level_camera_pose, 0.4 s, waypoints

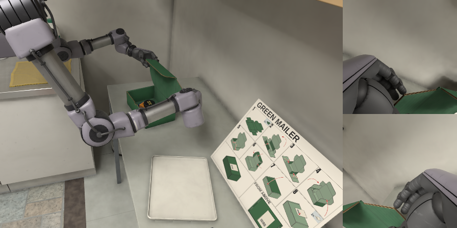R 83 546 899, -55 31 78, 82 0 58, 29, tips 15 25 125, 23 70 125, 5 69 125, -11 40 66, -27 38 59. L -69 547 1174, 37 31 -87, -92 0 -39, 31, tips 15 -23 125, 22 -69 125, 5 -69 125, -11 -40 66, -27 -37 59. Base. Camera 722, 4 59 81, 100 -7 0
R521636475445531578582500558029t500500500i500500500m500500500r500500500l500500500 L483637544537531413408500461031t500500500i500500500m500500500r500500500l500500500 B500500500

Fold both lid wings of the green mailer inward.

R521636475445531578582500558014t500508500i500492500m500492500 L483637544537531413408500461017t500493500i500508500m500508500
